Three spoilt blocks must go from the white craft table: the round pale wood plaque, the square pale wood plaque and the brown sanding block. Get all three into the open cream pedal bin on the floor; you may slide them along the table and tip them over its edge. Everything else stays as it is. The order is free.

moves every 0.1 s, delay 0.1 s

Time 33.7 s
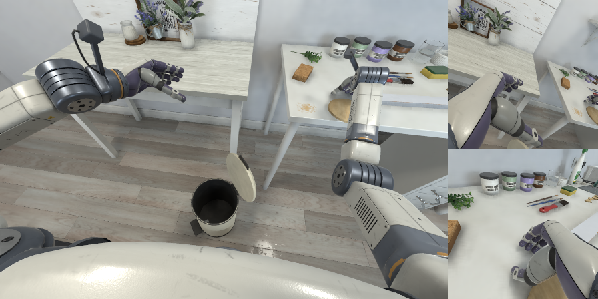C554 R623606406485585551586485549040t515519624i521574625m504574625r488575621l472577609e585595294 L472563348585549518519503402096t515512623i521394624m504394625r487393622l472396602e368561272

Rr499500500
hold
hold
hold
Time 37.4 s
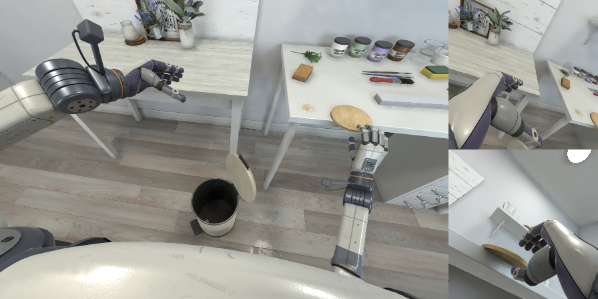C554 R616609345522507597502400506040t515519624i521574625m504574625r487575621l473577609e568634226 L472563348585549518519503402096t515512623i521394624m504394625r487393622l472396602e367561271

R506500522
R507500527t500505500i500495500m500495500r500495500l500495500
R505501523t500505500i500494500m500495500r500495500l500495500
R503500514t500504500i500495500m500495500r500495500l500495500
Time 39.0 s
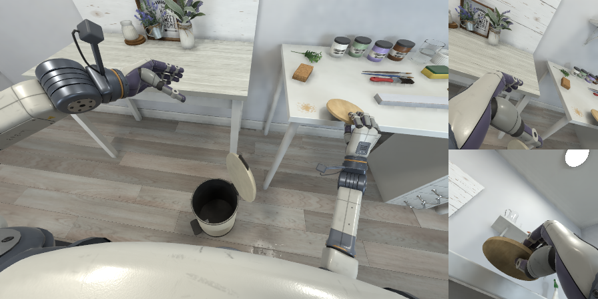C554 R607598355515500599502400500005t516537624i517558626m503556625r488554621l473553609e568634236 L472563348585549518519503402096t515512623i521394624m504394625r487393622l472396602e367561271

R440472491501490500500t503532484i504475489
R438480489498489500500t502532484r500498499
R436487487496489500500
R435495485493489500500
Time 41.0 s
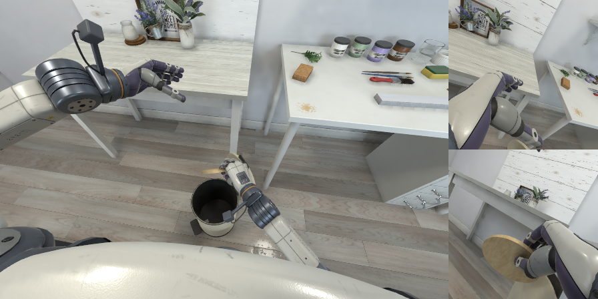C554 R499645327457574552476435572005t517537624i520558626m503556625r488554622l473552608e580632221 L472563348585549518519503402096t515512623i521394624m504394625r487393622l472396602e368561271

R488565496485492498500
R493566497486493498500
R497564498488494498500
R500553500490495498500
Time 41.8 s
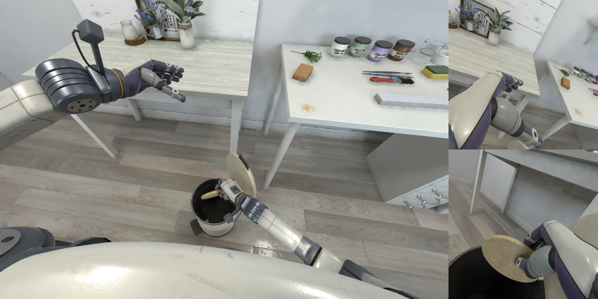C554 R495687324455586523461458582005t516537624i520558626m503556625r487554622l473552608e583630239 L472563348585549518519503402096t515512623i521394624m504394625r487393622l472396602e367561271

R500499500
hold
hold
R500512500t497517494i500488496m501495498r500498499
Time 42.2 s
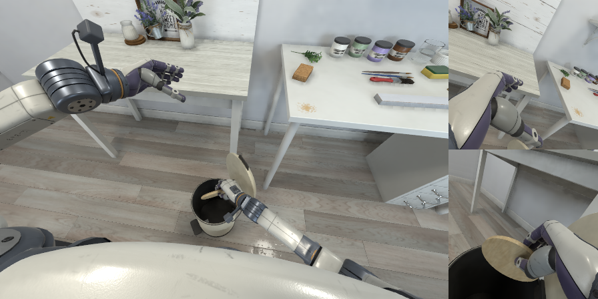C554 R495687324455587522461459583005t516536624i520558626m503556625r487554622l473552609e583630240 L472563348585549518519503402096t515512623i521394624m504394625r487393622l472396602e367561271

R500524500t500501500i500499500m500499500r500499500
R500524500t500498500i500502500m500502500r500502500l500502500
R500515500t500497500i500504500m500504500r500504500l500505500
Rt499491499i500511499m500512500r500512500l499515501
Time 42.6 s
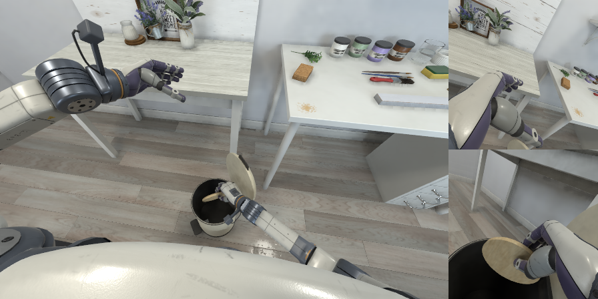C554 R495695324455587522461459583010t516533624i520560627m503557625r487555622l473553608e580631240 L472563348585549518519503402096t515512623i521394624m504394625r487393622l472396602e368561271

R500498498t499482499i500518498m500513499r500515500l499521501
R502485493501501500500t499487500i501513499m500513500
R505472485501503499500t500494500i501505500m501507500r500509500l500510500
R509458478502504499500e516499465
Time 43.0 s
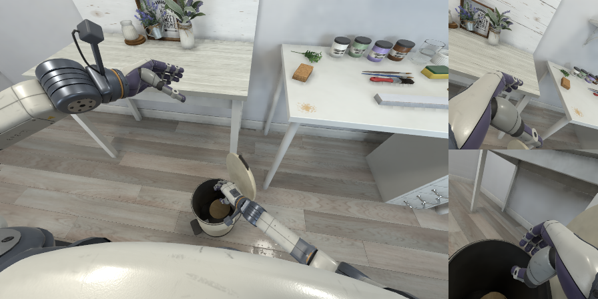C554 R495692322455586523462459583040t515518624i521576625m503572625r487571622l472574610e580631238 L472563348585549518519503402096t515512623i521394624m504394625r487393622l472396602e367561271

R513449475503506499500e518496460
R518445476504507499500e515495457
R523445479504509498500t500500501e510494456
R530448484504511497500
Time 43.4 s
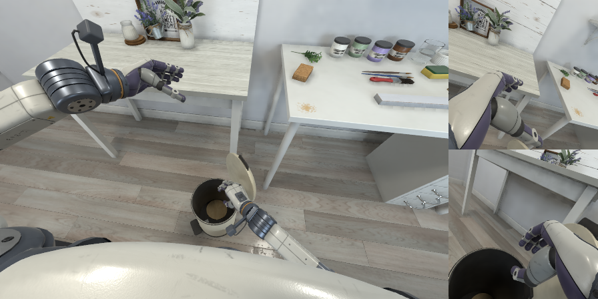C554 R503668312460586532470455584040t515519624i521575626m504574625r487574622l472576610e587629218 L472563348585549518519503402096t515512623i521394624m504394625r487393622l472396602e367561271

R537453489504513496500
R545461497505515496500
R550470505505517495500
R555481514504517494500
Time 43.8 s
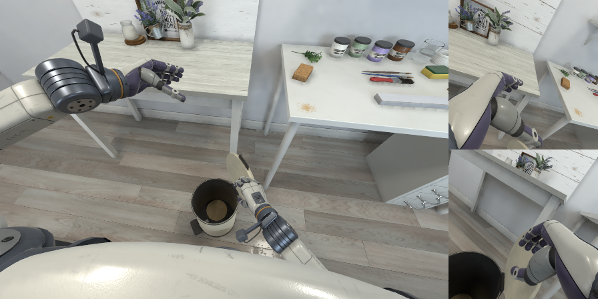C554 R518653310470586542482451586040t515519625i521575626m504574625r487574622l472576610e589627206 L472563348585549518519503402096t515512623i521394624m504394625r487393622l472396602e367561271

R556492522503516494500e501497494
R556501528502515494500e502500505
R553505532501514495500e501503511
R551509534500513495500e500505517
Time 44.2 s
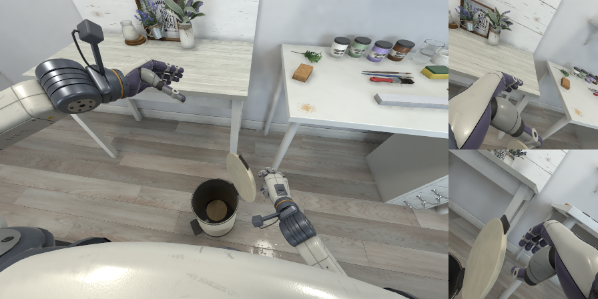C554 R541650320488586550497449586040t515519625i521575626m504574625r487575622l472576610e589625202 L472563348585549518519503402096t515512623i521394624m504394625r487393622l472396602e367561271

R549511536500512495500e501505522
R547513536500511495500e502505525
R544513536500510496500
R536511530499508497500
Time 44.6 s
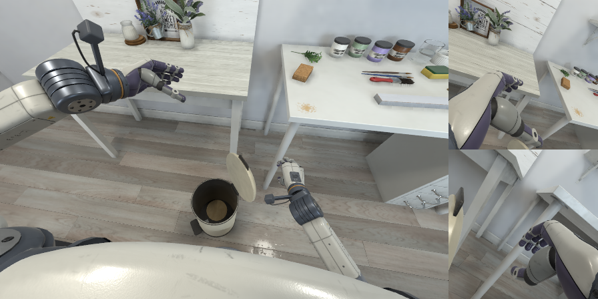C554 R561655334501586551508449586040t515519625i521574626m504574625r487575622l472576610e590627210 L472563348585549518519503402096t515512623i521394624m504394625r487393622l472396602e367561271

R527508523499506497500
R514505512
R505502505
hold
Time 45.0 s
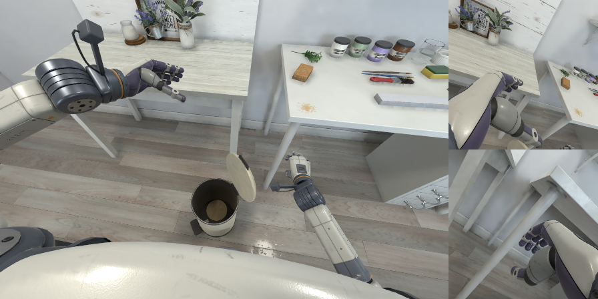C554 R571658342507587550512450586040t515519625i521574626m504574625r487575622l472576610e590628218 L472563348585549518519503402096t515512623i521394624m504394625r487393622l472396602e367561271

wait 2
B500499500
B500495501
B500488502
B500481503
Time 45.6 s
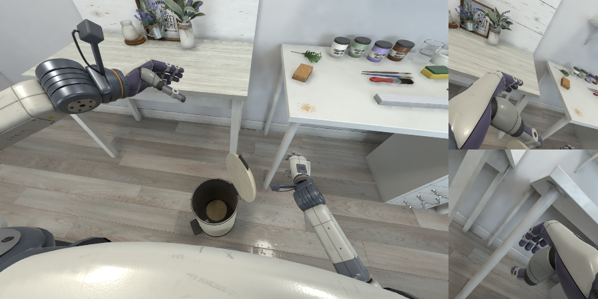C554 R571657342507586550512450586040t515519625i521574626m504574625r487575622l472576610e591628218 L472563348585549518519503402096t515512623i521394624m504394625r487393622l472396602e368561271

B500474504
B499469505
B499463505
B500457506
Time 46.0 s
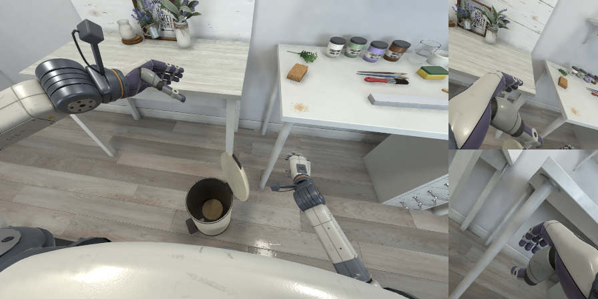C554 R571658342507586550512450586040t515519625i521574626m504574625r487575622l472576610e592628218 L472563348585549518519503402096t515512623i521394624m504394625r487393622l472396602e369561271

B499451507
B498447509
B498442509
B498438510
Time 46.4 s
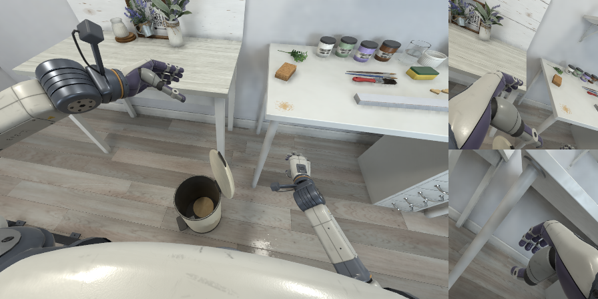C554 R571658342507586550512450586040t515519625i521575626m504574625r487575622l472576610e590628218 L472563348585549518519503402096t515512623i521394624m504394625r487393622l472396602e368561271

B497434510
B496431511
B496429511
B495427511
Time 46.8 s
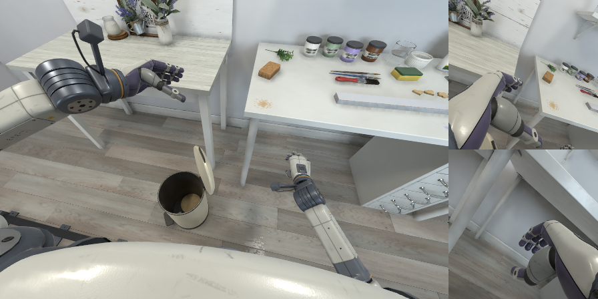C554 R571658342507586550512450586040t515519625i521574626m504574625r487575622l472576610e590628218 L472563348585549518519503402096t515512623i521394624m504394625r487393622l472396602e367561271

B494424511
B494423511
B493423512
B492424512
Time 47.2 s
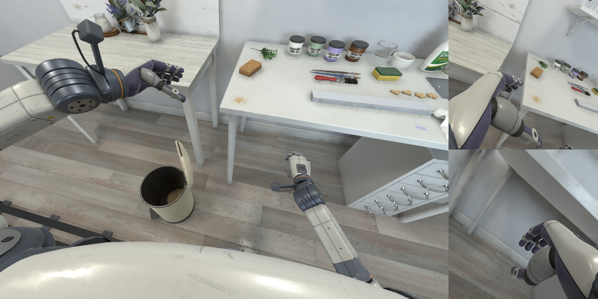C554 R571657343507586550512450586040t515519625i521574626m504574625r487575622l472576610e590628219 L472563348585549518519503402096t515512623i521394624m504394625r487393622l472396602e367561272

B492423512
B491424512
B490426511
B491429511
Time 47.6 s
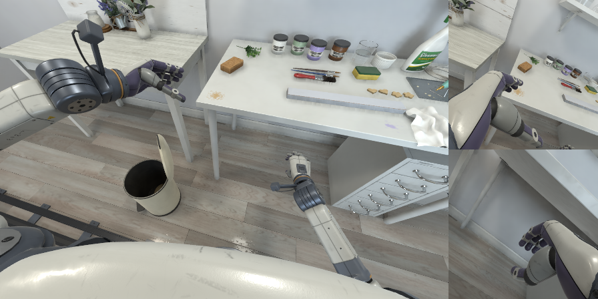C554 R571658342507586550512450586040t515519625i521575626m504574625r487575622l472576610e590628218 L472563348585549518519503402096t515512623i521394624m504394625r487393622l472396602e367561271

B491432511
B490436510
B490439509
B490443509
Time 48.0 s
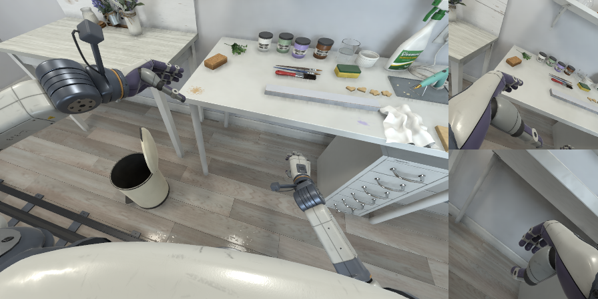C554 R571658342507586550512450586040t515519625i521574626m504574625r487575622l472576610e590628218 L472563348585549518519503402096t515512623i521394624m504394625r487393622l472396602e367561271

R500500500 B491447509
B492452507
B492458506
B493464506
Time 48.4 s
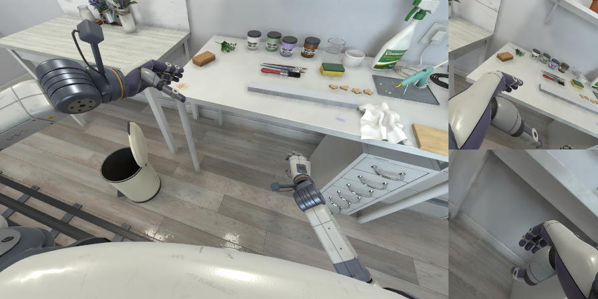C554 R571657342507586550512450586040t515519625i521575626m504574625r487575622l472576610e590628218 L472563348585549518519503402096t515512623i521394624m504394625r487393622l472396602e367561271

B494470505
B495475504
B496481503
B498488502
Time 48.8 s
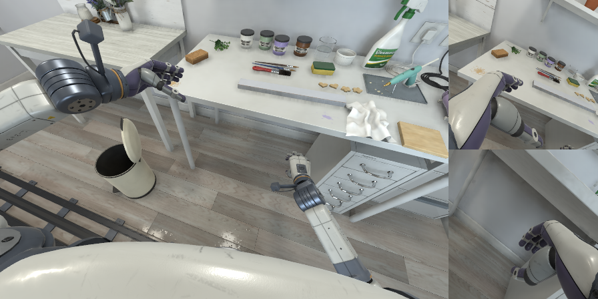C554 R571657342507586550512450586040t515519625i521575626m504574625r487575622l472576610e590628218 L472563348585549518519503402096t515512623i521394624m504394625r487393622l472396602e367561271

B499495501
hold
hold
hold
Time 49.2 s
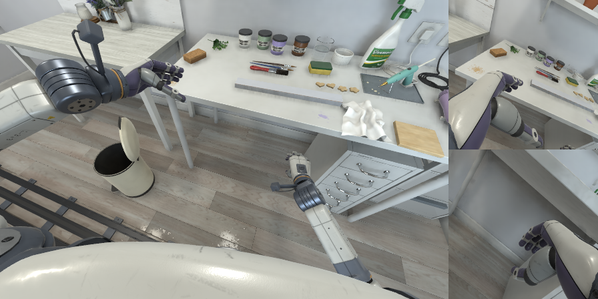C554 R571657342507586550512450586040t515519625i521575626m504574625r487575622l472576610e590628218 L472563348585549518519503402096t515512623i521394624m504394625r487393622l472396602e367561271

hold
R506485495501505501500
R512469490502511502500
R519454487503516504500
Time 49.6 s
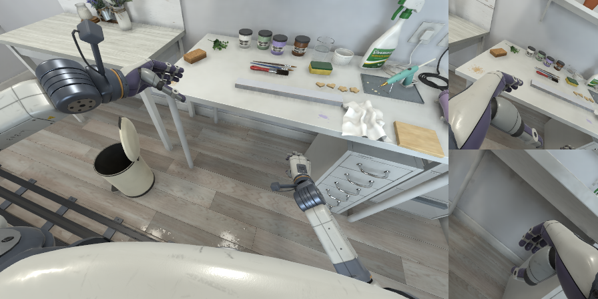C554 R572656342508586550514449585040t515519625i521574626m504574625r487575622l472576610e590628217 L472563348585549518519503402096t515512623i521394624m504394625r487393622l472396602e367561271

R523447487503518505500
R529443490502519505500e494503506
R532443494502518506500e499502516
R535445498502517506500e502502525
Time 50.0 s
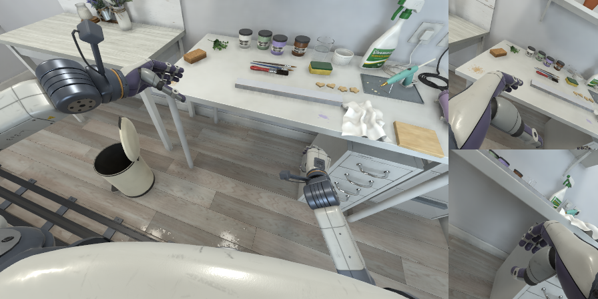C554 R581635337515585551537448577040t515519625i521574626m504574625r487575622l472576610e586630216 L472563348585549518519503402096t515512623i521394624m504394625r487393622l472396602e367561271

R537447501502516506500e504501533
R541448504502515506500
R543451507502514507500
R546453510502513507500
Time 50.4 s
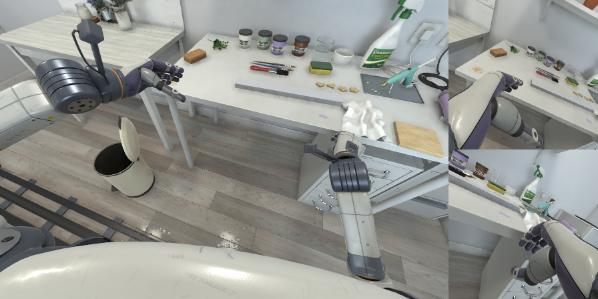C554 R596613337518585550558450565040t515519625i521574626m504574625r487575622l472576610e588630228 L472563348585549518519503402096t515512623i521394624m504394625r487393622l472396602e368561271

R548457512502512507500
R551460515502512508500e519481546
R553465517502512508500e520478543
R556469519502511508500e520475540
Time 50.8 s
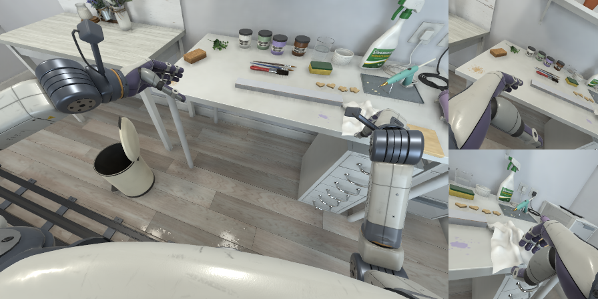C554 R616595342517586549573456552040t515519625i521574626m504574625r487575622l472576610e593625247 L472563348585549518519503402096t515512623i521394624m504394625r487393622l472396602e367561271

R558475521502510509500
R560482523502509510500
R560490524503509510500
R560500525503509510500
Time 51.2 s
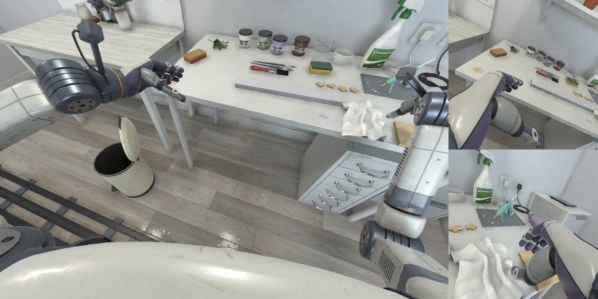C554 R642584351511587549586467539040t515519625i521574626m504574625r487575622l472576610e602611265 L472563348585549518519503402096t515512623i521394624m504394625r487393622l472396602e368561271

R559511526503508510500
R554524524503507510500
R548534522503506510500
R536536517503505508500
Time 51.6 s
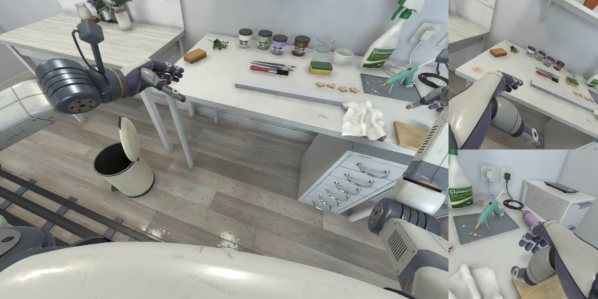C554 R662588360504586551593478529040t515519625i521574626m504574625r487575622l472576610e605604272 L472563348585549518519503402096t515512623i521394624m504394625r487393622l472396602e367561271

R523531511502504506500
R510519505
hold
R500502500
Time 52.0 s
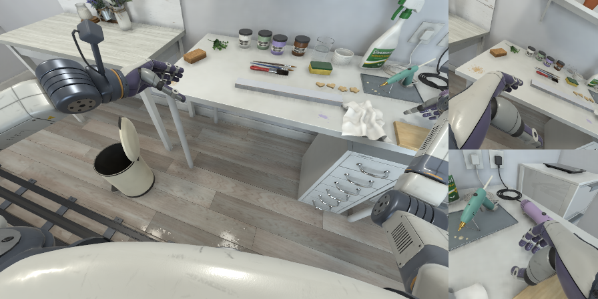C554 R672600366498585553596487524040t515519625i521574626m504574625r487575622l472576610e606601274 L472563348585549518519503402096t515512623i521394624m504394625r487393622l472396602e367561271

hold
hold
hold
R498504499
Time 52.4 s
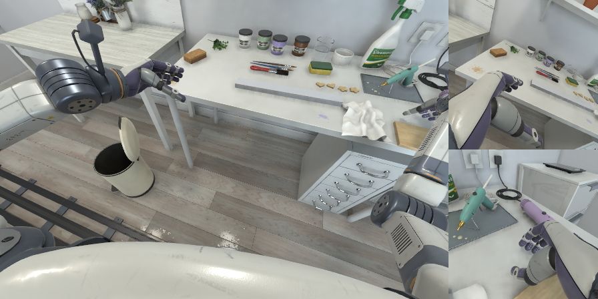C554 R672600366499585553596486524040t515519625i521574626m504574625r487575622l472576610e606602274 L472563348585549518519503402096t515512623i521394624m504394625r487393622l472396602e367561271

R496508497
R496512497
R497513497
R496510494
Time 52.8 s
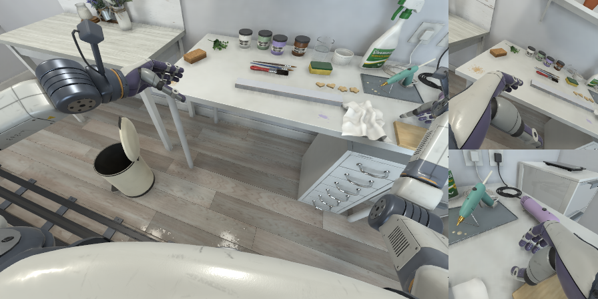C554 R671604365499585553596486524040t515519625i521574626m504574625r487575622l472576610e605604273 L472563348585549518519503402096t515512623i521394624m504394625r487393622l472396602e367561271

R494504487
R491501478e499515481
R490501472e499517477
R491501474e498515479
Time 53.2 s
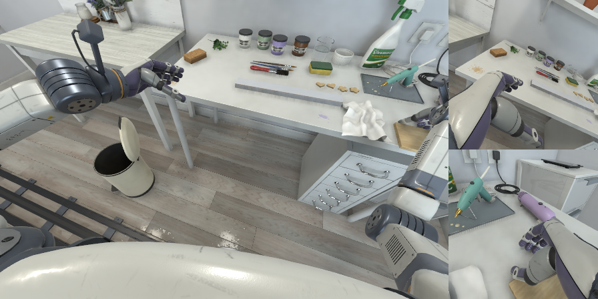C554 R668605358499585553596486524040t515519625i521574626m504574625r487575622l472577610e604608268 L472563348585549518519503402096t515512623i521394624m504394625r487393622l472396602e368561271

R492499481501500500500
R493492491504498495500
R494483495507496488500
R494479491511495482500
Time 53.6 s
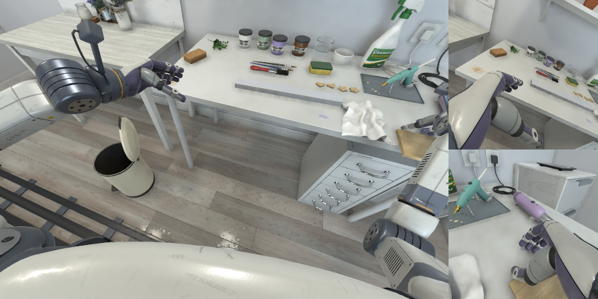C554 R665603352503583556595480525040t515519625i521574626m504574625r487575622l472577610e603614261 L472563348585549518519503402096t515512623i521394624m504394625r487393622l472396602e367561271

R493480483513495479500
R492486473513494477500
R492490465512494476500
R491494458511495476500
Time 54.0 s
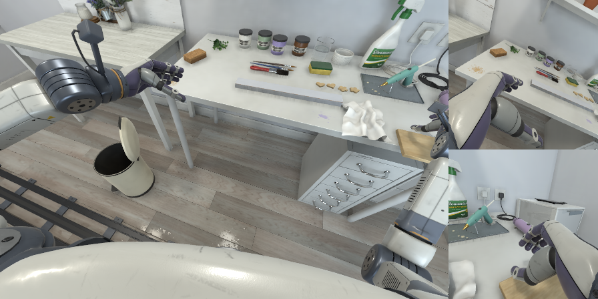C554 R663595344521569570582449526040t515519625i521574626m504574625r487575622l472577610e600621247 L472563348585549518519503402096t515512623i521394624m504394625r487393622l472396602e367561271

R490497454511496475500
R489501452510496474500
R489505453510496474500
R488510458509497474500
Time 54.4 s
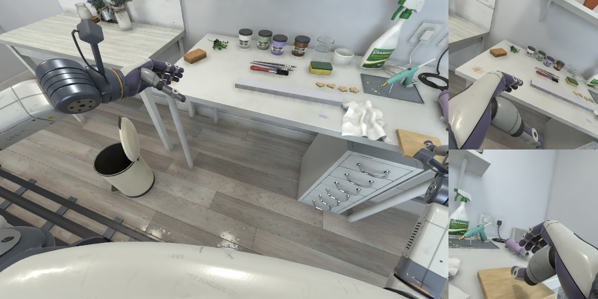C554 R660594326537547580557420520040t515519625i521574626m504574625r487575622l472577610e592628222 L472563348585549518519503402096t515512623i521394624m504394625r487393622l472396602e367561271

R488515464509498474500
R488524474508498474500
R489531485507498474500
R491535497506499477500
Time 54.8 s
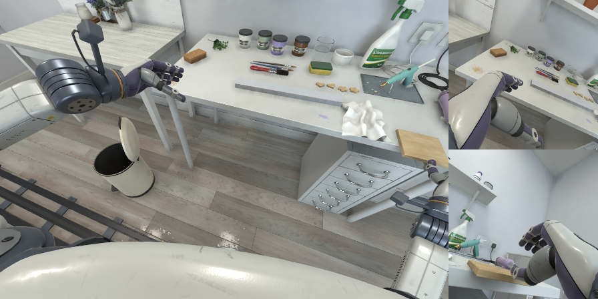C554 R655599313547522585524404511040t515519625i521574626m504574625r487575622l472577610e579630207 L472563348585549518519503402096t515512623i521394624m504394625r487393622l472396602e368561271

R493532505505499482500
R496521506
R498509503501500497500
hold
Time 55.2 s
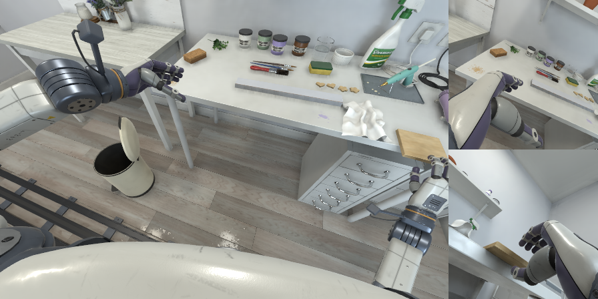C554 R652609314549507587504400506040t515519625i521574626m504574625r487575622l472577610e574632211 L472563348585549518519503402096t515512623i521394624m504394625r487393622l472396602e367561271

R500500500
hold
R504500505t500506500i500494500m500495500r500494500l500496500
R510500514
